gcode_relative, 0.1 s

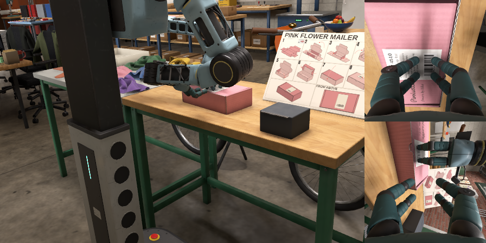R 294 -79 955, 94 -7 -34, 34 -2 94, 40, tips 18 -28 131, 19 28 131, -19 28 131, -19 -28 131. L 416 -22 908, 2 0 -100, -100 8 -2, 22, tips 18 19 131, 19 -19 131, -19 -19 131, -19 19 131. Base. Camera -612 -980 1282, 62 70 -35, 73 -68 -7

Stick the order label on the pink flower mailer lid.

T1 G91 G1 X0.0 Y0.0 Z0.0 A0.0 B0.0 C0.0 S39.5
T2 G91 G1 X0.0 Y0.0 Z0.0 A0.0 B0.0 C0.0 S27.7
